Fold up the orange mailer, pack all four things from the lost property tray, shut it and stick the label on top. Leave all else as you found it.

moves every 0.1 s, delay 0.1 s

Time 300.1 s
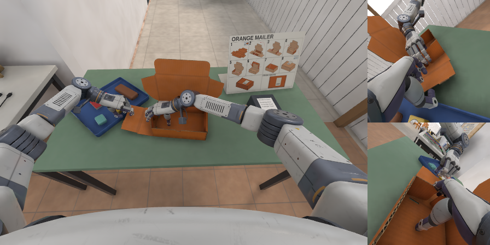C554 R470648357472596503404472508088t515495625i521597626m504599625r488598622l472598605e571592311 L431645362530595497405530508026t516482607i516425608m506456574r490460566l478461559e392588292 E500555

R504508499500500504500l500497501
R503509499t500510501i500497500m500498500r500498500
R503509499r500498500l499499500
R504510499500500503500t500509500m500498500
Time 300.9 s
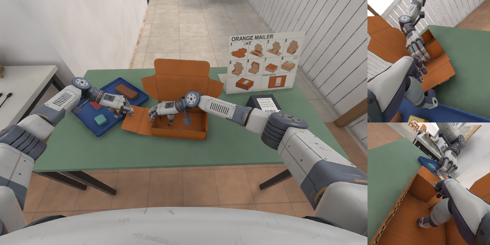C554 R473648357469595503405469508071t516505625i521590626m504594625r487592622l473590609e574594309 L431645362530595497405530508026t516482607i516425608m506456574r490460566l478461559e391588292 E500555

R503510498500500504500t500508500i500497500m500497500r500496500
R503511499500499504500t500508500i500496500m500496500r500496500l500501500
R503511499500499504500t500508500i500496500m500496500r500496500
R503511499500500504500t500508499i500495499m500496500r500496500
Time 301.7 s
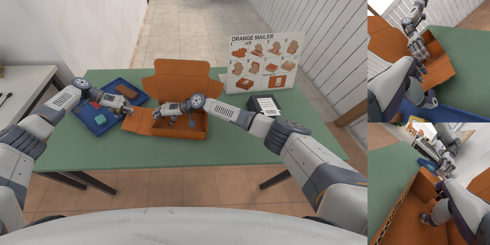C554 R476649357463593504407463508043t515521623i521578625m504582625r487579622l473590609e578598305 L431645362530595497405530508026t516482607i516425608m506456574r490460566l478461559e391588292 E500555

Rt500505500i500494500m500494500r500494500
Rt500504500i500495500m500495500r500495500
Rt500504500i500495500m500495500r500495500
Rt500501500r500495500
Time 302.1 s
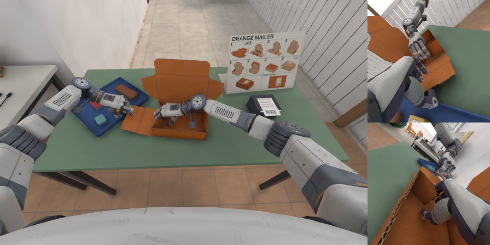C554 R476650356462593504408462508029t516529623i521571625m504574625r487572622l473590609e578598305 L431645362530595497405530508026t516482607i516425608m506456574r490460566l478461559e392588292 E500555

Rt500498501m500497500r500496500
Rm500498500r500496500
Rt500496501
R500504500m500499500r500498500 L500502497
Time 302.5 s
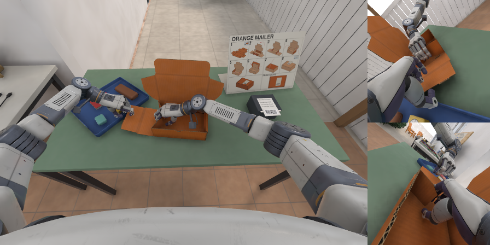C554 R476650356462592504408462508026t516529623i521569625m504571625r488567622l473590609e578599305 L431645362530595497405530508026t516482607i516425608m506456574r490460566l478461559e392588292 E500555

R500507500t500495501 L500507490500500503500
R501508500r500499500 L499511485500500505500
L499515485500500505500
R500508499i500501500 L502515489500499504500
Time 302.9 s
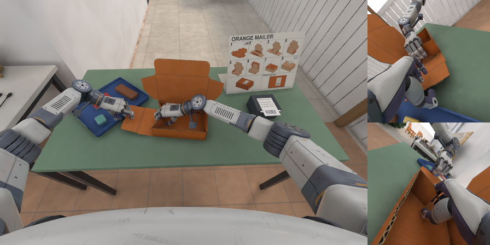C554 R476650357462592504408462508025t516530622i521569625m504571625r488566622l473590609e577599305 L431648358526597497404526508026t516482607i516425608m506456574r490460566l478461559e388589288 E500555

Rt499494502 L508513495e497501495
L512508498500500500500
R500508500t499493502 L515500500
L515492500500500498500
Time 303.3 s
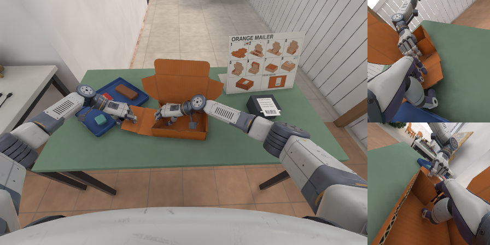C554 R476651357462592504408462508025t516530623i521570625m504571625r488565622l473590609e577599305 L434651356524597498403524508026t516482607i516425608m506456574r490460566l478461559e387589286 E500555

L513483500500500497500
L512476500499500496500t500498500i500501500
L511474500499500496500t501494498i501506498m500500499r500500499l501500499
L511475500499500496500t501489498i502510497m500500497r500500497l501500497
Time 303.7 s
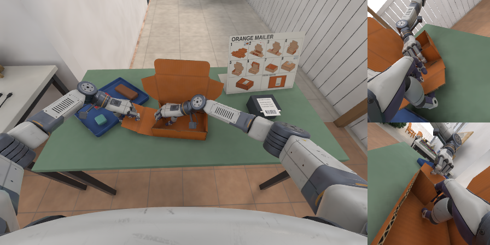C554 R476651357462592504408462508025t516530623i521570625m504571625r488565622l473590609e577599305 L439644355527596497404528508026t516482607i516425608m506456574r490460566l478461559e386589286 E500555

L510479501t501484496i502513495m500500497
L509484501500500497500t501489497i501508497m500500497r500500497l501500497
L507489501t501491497i501506498m500500497r500500497
L505491501499500497500t500498500i500500501m500500497r500500497l501499498
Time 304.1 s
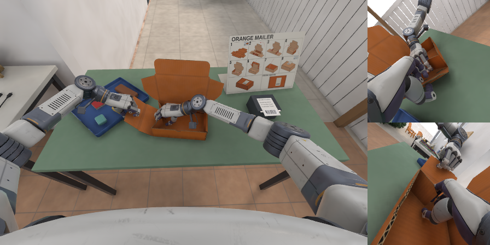C554 R476651357462592504408462508025t516530623i521570625m504571625r488565622l473590609e577599305 L443636355531595497405532508004t517467603i519439603m506456569r490460562l479461556e385587285 E500555

L505492501t500497499i500501500m500500497r500500497l500500498
L505493501t500501500i499498501m500500497r500499497l500500498
L504494501500500499500t500497498i500502499m500500497r500499497l500500498
L502495501t500500499i500499500m500500497r500499497l500499498e497495500
